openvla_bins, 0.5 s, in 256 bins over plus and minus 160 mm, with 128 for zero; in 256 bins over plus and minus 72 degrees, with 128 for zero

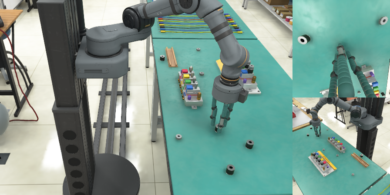R 281 106 1120, -3 82 58, -92 20 -33, 35. Base. Camera 759, 3 -81 -58

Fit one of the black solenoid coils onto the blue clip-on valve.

128 128 128 128 128 128 41 128 128 128
